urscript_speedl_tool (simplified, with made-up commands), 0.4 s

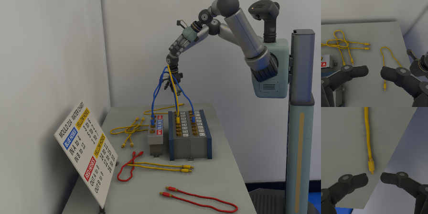R 61 645 2326, 5 99 16, -42 -13 90, 17, tips 0 -19 129, 23 103 129, 0 16 131, -23 103 129. L 66 322 2075, -69 71 17, 20 -4 98, 17, tips 0 18 129, 23 -100 131, 0 -16 130, -23 -100 131. Base. Camera 726, -2 30 95, 100 5 0

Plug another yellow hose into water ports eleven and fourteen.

right: speedl(in_tool([0.015, -0.010, 0.073, 0.00, 0.00, -0.01]), a=5)
right: rq_move(220)
right: set_thumb([0.000, 0.000, 0.000])
right: set_index([0.000, 0.000, 0.000])
right: set_middle([0.000, 0.000, 0.000])
right: set_ring([0.000, 0.000, 0.000])
left: speedl(in_tool([0.000, 0.000, -0.001, 0.00, 0.00, 0.00]), a=5)
left: rq_move(220)
left: set_thumb([0.000, 0.000, 0.000])
left: set_index([0.000, 0.000, 0.000])
left: set_middle([0.000, 0.000, 0.000])
left: set_ring([0.000, 0.000, 0.000])
set_base([0.000, 0.000, 0.000])
